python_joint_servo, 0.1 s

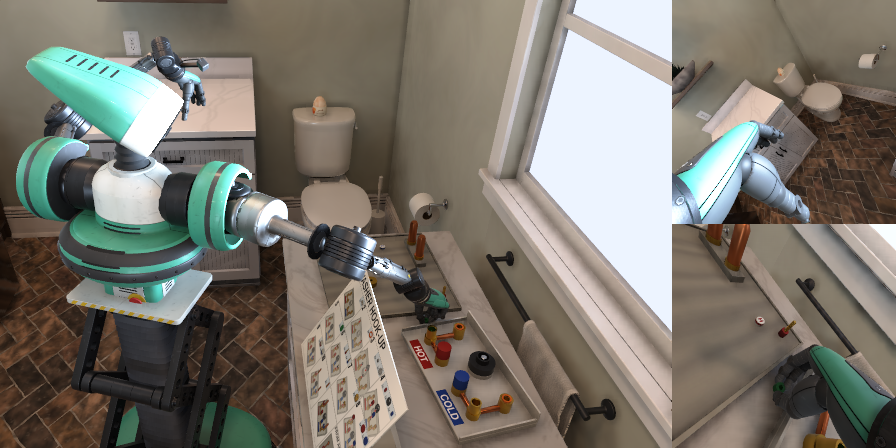R joints 84 112 -123 91 50 -18 58, 242 -686 815, -1 -1 -100, 73 -68 0, 8, tips 16 37 124, 24 61 125, 6 58 125, -10 40 60, -21 40 55. L joints 94 31 -55 104 62 -109 58, 490 83 1237, 0 0 -100, -100 0 0, 96, tips 15 12 123, 21 -106 124, 4 -106 125, -13 -107 122, -28 -104 102. Torso joints 308. Base. Camera -918 -646 1884, 81 16 -56, 22 -97 4
right.servo_j([1.465, 1.953, -2.142, 1.595, 0.870, -0.312, 1.013])
right.gripper.move(0.008)
right.move_thumb(0.016, 0.037, 0.124)
right.move_index(0.024, 0.061, 0.125)
right.move_middle(0.006, 0.058, 0.125)
right.move_ring(-0.010, 0.040, 0.060)
right.move_little(-0.021, 0.040, 0.055)
left.servo_j([1.637, 0.549, -0.964, 1.817, 1.082, -1.895, 1.020])
left.gripper.move(0.096)
left.move_thumb(0.015, 0.012, 0.123)
left.move_index(0.021, -0.106, 0.124)
left.move_middle(0.004, -0.106, 0.125)
left.move_ring(-0.013, -0.107, 0.122)
left.move_little(-0.028, -0.104, 0.102)
torso.move(0.308)
base.move(0.000, 0.000, 0.000)

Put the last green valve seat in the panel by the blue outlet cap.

right.servo_j([1.466, 1.972, -2.125, 1.611, 0.888, -0.330, 0.989])
right.gripper.move(0.000)
right.move_thumb(0.016, 0.046, 0.121)
right.move_index(0.023, 0.055, 0.123)
right.move_middle(0.006, 0.054, 0.123)
right.move_ring(-0.010, 0.041, 0.058)
right.move_little(-0.021, 0.040, 0.053)
left.servo_j([1.636, 0.550, -0.964, 1.819, 1.081, -1.894, 1.021])
